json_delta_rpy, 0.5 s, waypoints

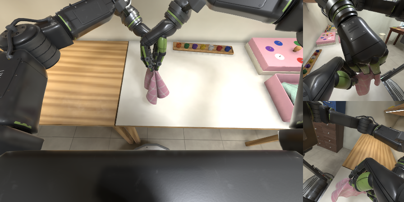R 384 -7 257, -42 -1 -91, 0 100 0, 0, tips 13 37 125, 21 52 126, 3 52 126, -13 47 122, -27 49 109. L 452 -3 211, -56 -1 -83, -3 100 1, 0, tips 14 -39 125, 20 -51 126, 4 -48 126, -12 -47 122, -28 -49 109. Base. Head 0 62. Camera 89 -1 567, 47 0 -88, 0 -100 0

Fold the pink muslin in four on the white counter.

{"right": {"position": {"x": 31.7, "y": -23.4, "z": -28.3}, "rotation": {"roll": 0.0, "pitch": -12.8, "yaw": 6.7}, "thumb": {"thumb_x": 3.3, "thumb_y": 18.9, "thumb_z": -6.7}, "index": {"index_x": -1.1, "index_y": -9.5, "index_z": -3.8}, "middle": {"middle_x": 1.0, "middle_y": -6.9, "middle_z": -3.2}, "ring": {"ring_x": 0.0, "ring_y": 0.8, "ring_z": -0.1}}, "left": {"position": {"x": 41.7, "y": -14.1, "z": -12.8}, "rotation": {"roll": 0.5, "pitch": -12.9, "yaw": 6.0}, "thumb": {"thumb_x": 2.3, "thumb_y": -21.0, "thumb_z": -8.2}, "index": {"index_x": -0.2, "index_y": 12.8, "index_z": -5.1}, "middle": {"middle_x": 0.6, "middle_y": 6.0, "middle_z": -3.1}, "ring": {"ring_x": 0.1, "ring_y": -0.4, "ring_z": -0.1}, "little": {"little_x": 0.1, "little_y": -0.8, "little_z": -0.1}}, "base": {"forward": 0.0, "left": 0.1, "turn_left": 0.0}}
